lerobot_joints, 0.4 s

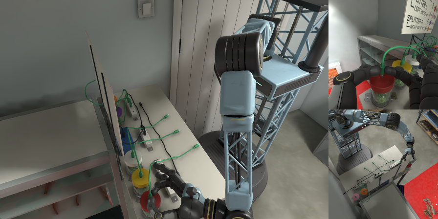R joints -32 72 20 83 78 -98 62, 769 327 972, 71 -70 -10, -70 -71 0, 5, tips 0 -17 159, 30 94 176, 0 11 161, -30 95 176. Torso joints 625. Camera 910 665 1678, -36 -65 -67, -88 47 1
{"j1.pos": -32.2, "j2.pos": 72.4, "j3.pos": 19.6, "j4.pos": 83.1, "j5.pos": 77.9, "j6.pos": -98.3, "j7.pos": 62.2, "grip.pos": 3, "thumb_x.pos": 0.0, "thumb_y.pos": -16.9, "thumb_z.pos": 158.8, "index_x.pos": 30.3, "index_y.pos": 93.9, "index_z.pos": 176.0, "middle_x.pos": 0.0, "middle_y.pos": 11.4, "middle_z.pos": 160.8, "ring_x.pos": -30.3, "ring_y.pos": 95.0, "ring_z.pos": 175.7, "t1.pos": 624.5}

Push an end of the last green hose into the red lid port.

{"j1.pos": -32.3, "j2.pos": 73.1, "j3.pos": 19.4, "j4.pos": 82.6, "j5.pos": 77.8, "j6.pos": -98.1, "j7.pos": 62.4, "grip.pos": 0, "thumb_x.pos": 0.0, "thumb_y.pos": 0.7, "thumb_z.pos": 147.1, "index_x.pos": 30.3, "index_y.pos": 94.5, "index_z.pos": 175.9, "middle_x.pos": 0.0, "middle_y.pos": -16.6, "middle_z.pos": 140.8, "ring_x.pos": -30.3, "ring_y.pos": 94.9, "ring_z.pos": 175.7, "t1.pos": 624.5}
